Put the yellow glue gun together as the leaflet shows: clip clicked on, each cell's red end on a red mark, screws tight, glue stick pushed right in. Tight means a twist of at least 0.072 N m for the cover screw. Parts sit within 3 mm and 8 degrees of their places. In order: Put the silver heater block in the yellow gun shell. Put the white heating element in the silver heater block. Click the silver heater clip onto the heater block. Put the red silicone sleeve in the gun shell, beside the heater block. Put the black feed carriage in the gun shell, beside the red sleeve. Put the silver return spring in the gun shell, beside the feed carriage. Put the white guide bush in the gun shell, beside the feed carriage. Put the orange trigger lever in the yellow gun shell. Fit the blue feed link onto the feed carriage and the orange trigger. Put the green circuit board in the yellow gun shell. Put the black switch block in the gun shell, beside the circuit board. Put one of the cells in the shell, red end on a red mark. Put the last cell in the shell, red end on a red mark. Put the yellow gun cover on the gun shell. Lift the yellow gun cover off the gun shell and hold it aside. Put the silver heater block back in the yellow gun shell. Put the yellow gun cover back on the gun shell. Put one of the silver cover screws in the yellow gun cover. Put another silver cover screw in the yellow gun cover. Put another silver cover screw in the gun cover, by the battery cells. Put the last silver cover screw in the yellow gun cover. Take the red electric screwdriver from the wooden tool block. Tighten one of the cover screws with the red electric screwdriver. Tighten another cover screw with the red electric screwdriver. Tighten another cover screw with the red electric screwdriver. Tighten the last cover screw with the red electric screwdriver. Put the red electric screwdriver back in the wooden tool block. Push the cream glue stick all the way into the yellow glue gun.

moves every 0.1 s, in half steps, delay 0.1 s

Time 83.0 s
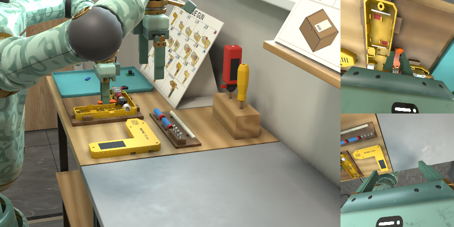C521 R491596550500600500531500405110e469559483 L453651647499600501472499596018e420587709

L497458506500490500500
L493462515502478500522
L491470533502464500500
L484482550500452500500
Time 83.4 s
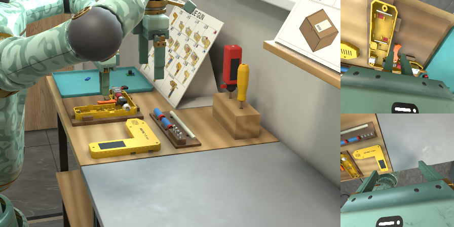C521 R491596550500600500531500405110e469559483 L453643648499600501463499593033e418583710

L480490562500442500500
L477496569500436500500
L476500571500436500500
L476500573502436500500
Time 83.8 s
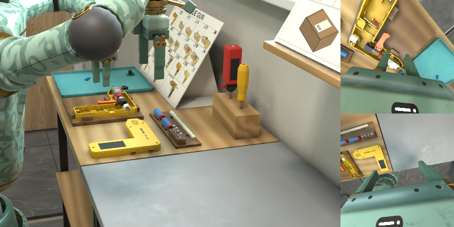C521 R491596550500600500531500405110e469559483 L448640662499600500428499569040e404583717

L476498573502436500500
L476498571500436500500
L476500573500434500500
L476500573502436500500
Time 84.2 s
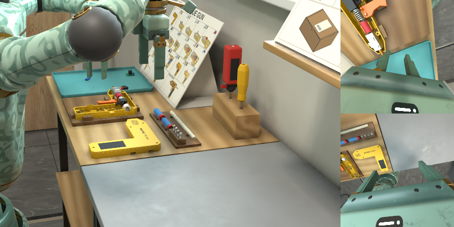C521 R491596550500600500531500405110e469559483 L443640678499600500403499525040e387585722

L478498571502436500500
L476498571502436500500
L476498573502436500500
L476498573502436500500
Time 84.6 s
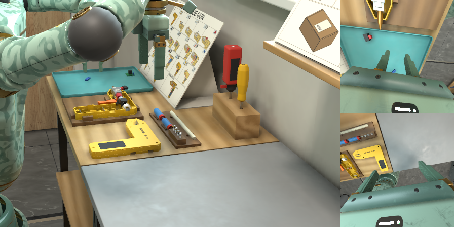C521 R491596550500600500531500405110e469559483 L438640692499600500402499481040e372587723

L476500571502436500500
L476502571502436500500
L479508569502436500500
L479518565500438500500
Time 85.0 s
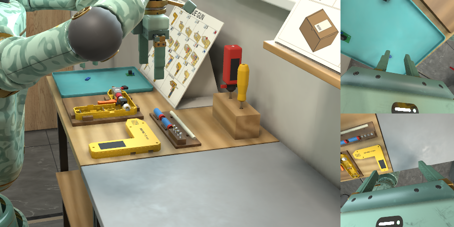C521 R491596550500600500531500405110e469559483 L432640710499600500427499431040e362588722

L483532552500442500500
L488540535502450500500
L493536517502464498500
L497528506502474498500
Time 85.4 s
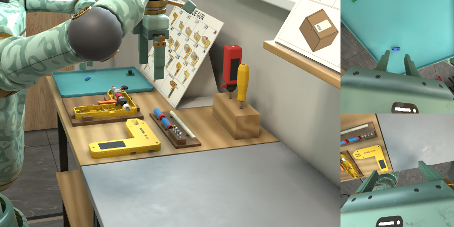C521 R491596550500600500531500405110e469559483 L428646721498600500460499408040e357588721

L498518502500486500500
L500508500
L500502500
hold
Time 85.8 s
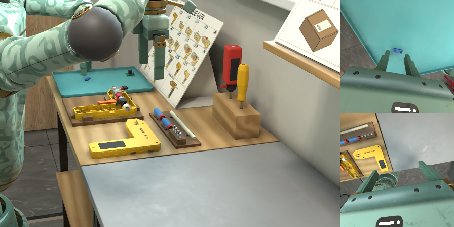C521 R491596550500600500531500405110e469559483 L428651722498600500476500403040e357589721

L498500500
hold
L500500498
hold
hold
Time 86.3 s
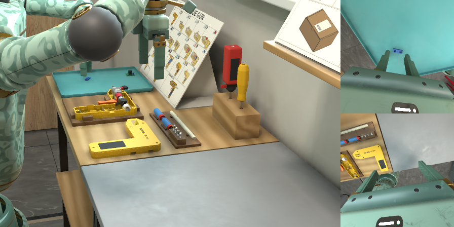C521 R491596550500600500531500405110e469559483 L428652722498600500476500403040e357589721

hold
L498508500
L500516498
L500516498
L498514500
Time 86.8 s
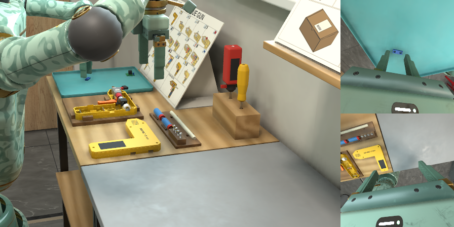C521 R491596550500600500531500405110e469559483 L428654722498600500476500403040e357589721

L500510500
L500506500
hold
hold
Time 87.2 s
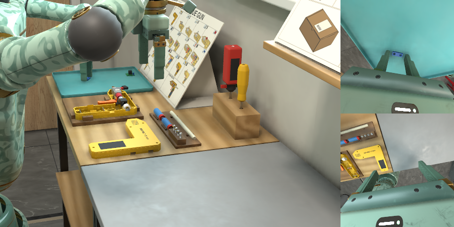C521 R491596550500600500531500405110e469559483 L428656722498600500476500403040e358589721

L498500500502500498486
hold
L500498500500500500500
hold
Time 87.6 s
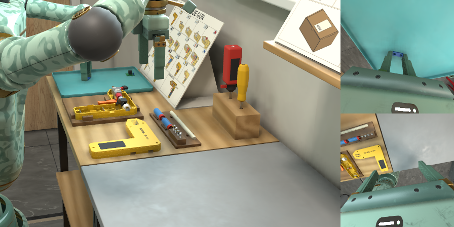C521 R491596550500600500531500405110e469559483 L428656722499600501476501403028e357589721

hold
hold
L498482500
L500462498
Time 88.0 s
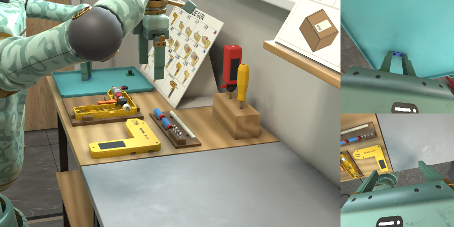C521 R491596550500600500531500405110e469559483 L428656722499600501476500403028e358589721

L504438488500494500500
L508424475500488500500
L521436445500484500500
L534460416500482502500
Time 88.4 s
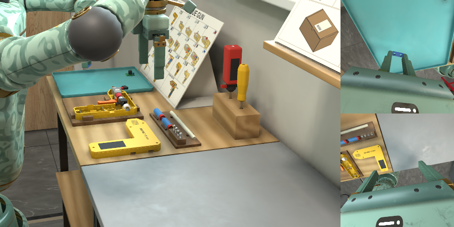C521 R491596550500600500531500405110e469559483 L430642718499600501482501402028e358588721

L540482401500480502500e567492511
L543494396498478500500
L543498396498480500500
L541500395498480500500
